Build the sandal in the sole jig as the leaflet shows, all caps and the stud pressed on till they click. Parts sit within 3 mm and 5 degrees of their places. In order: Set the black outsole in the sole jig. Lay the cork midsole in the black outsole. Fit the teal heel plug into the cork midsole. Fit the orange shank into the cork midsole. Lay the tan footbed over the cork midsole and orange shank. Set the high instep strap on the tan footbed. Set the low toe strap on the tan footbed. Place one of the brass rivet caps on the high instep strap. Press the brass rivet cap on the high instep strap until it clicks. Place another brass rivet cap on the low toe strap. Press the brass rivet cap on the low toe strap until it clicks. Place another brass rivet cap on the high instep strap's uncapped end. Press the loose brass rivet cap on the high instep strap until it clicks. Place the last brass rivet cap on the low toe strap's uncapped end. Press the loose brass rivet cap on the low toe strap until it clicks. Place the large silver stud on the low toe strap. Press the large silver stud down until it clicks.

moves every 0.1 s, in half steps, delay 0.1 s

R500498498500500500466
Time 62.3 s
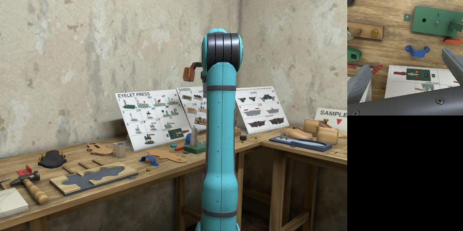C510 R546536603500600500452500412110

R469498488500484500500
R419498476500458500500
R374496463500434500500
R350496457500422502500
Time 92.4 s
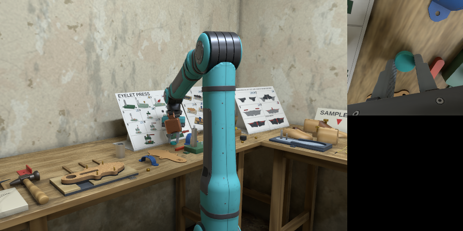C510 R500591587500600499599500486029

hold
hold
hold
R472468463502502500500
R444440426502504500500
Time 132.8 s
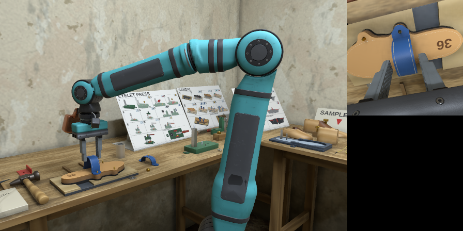C510 R427579484500600500425500434042

R507480505
R515448511
R540434535500498500500
R574448562500496500503
R604476589500494498500
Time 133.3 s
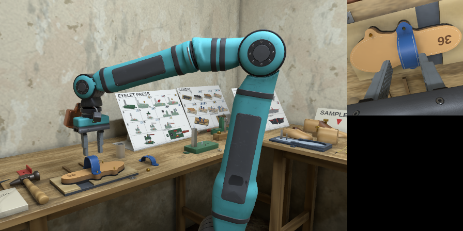C510 R429573486499600500425500434042

R619494600500494498500
R622498606500494498500
R622498606502494500500
R621506604502494500500
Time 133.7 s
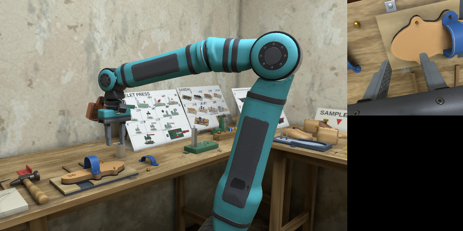C510 R448570502500600499427499432045

R619520602502492500500
R606534590502490500500
R585546574502488498500
R559544547504488497500
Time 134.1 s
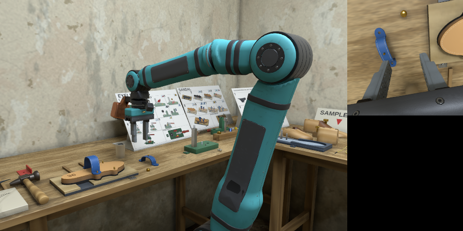C510 R468573520499600499430499428045

R532530526502490498500
R514514509
hold
R502500500502500500500
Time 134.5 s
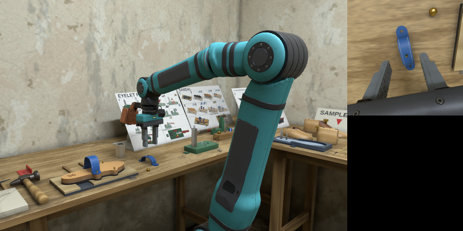C510 R475579526500600499435499424045

R502498500
hold
hold
R493524504
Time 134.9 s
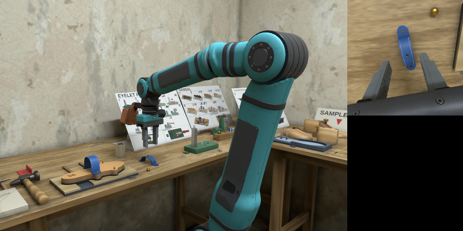C510 R475579526500600500435500424045

R486548509
R486566509
R493562504
R500550500
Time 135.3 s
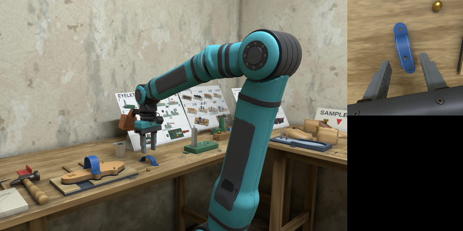C510 R473587528500600500435500424045

R502536498
R502520500
hold
hold
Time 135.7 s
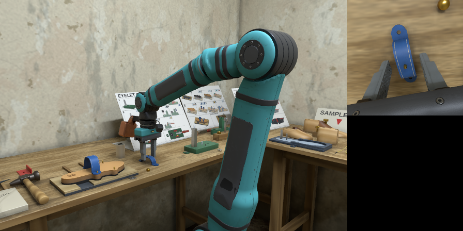C510 R473594528500600500435500424045

R502498498500500500460
R500498498500500500460
R500498500500500500460
R502498500500500500477
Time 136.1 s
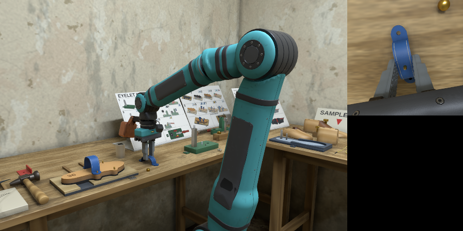C510 R473594528500600500435500424023

R502496500
R502486498
R502472498
R502450500
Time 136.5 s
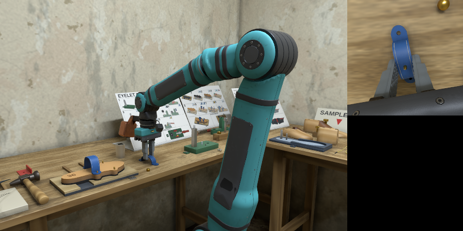C510 R473593528500600500435500424023

R502438500
R500448500
hold
hold
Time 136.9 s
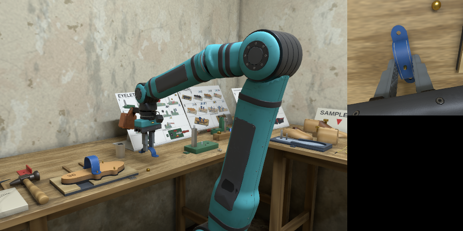C510 R473584528500600500435500424023

R502498500
hold
R499494494
R477474470500504500500
R455454442500506500500
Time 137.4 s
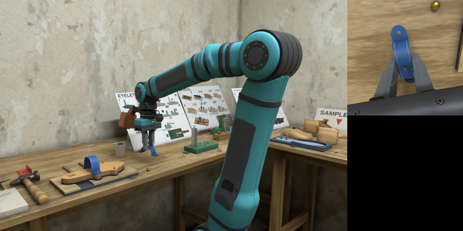C510 R473583528500600500435500424023

R434448416500508500500
R427458405500508502500
R422476400498508502500
R422490400498508502500
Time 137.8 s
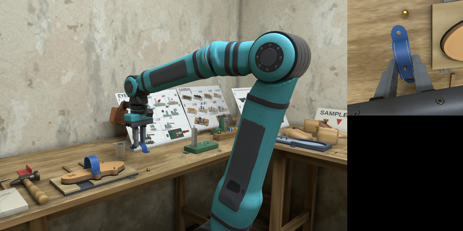C510 R464576516501600501432501427023

R426500407498512500500
R436506419498516500500
R458506445
R479504470498508502500
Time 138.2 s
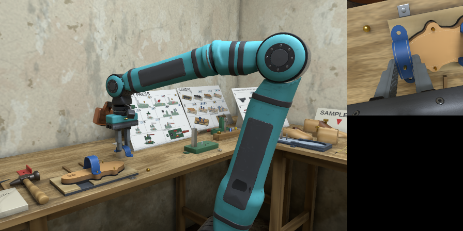C510 R451575500501600501427501432023

R494500489
hold
hold
hold
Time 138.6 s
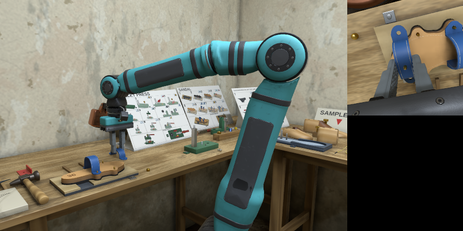C510 R448576496500600500424500434023

R481504496
R462510492
R451520490
R457524490
R474522495
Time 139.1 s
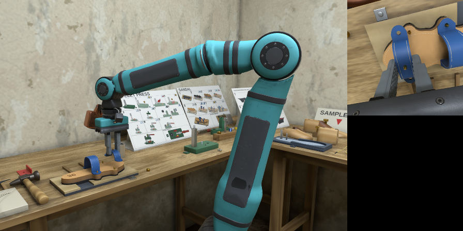C510 R443578495500600500424500434023

R489516496
R500514500
R502512500
R502516500
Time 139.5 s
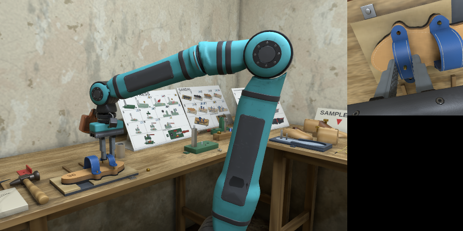C510 R439582494500600500425500434023

R502518500
R502514500
R502506500
hold
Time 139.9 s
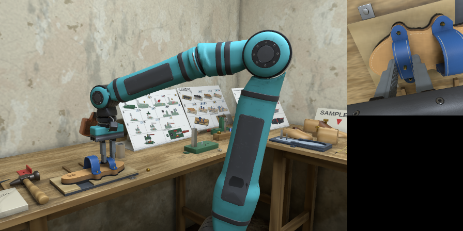C510 R439585494500600500424500434023

hold
R502500500500500500513
hold
hold
hold
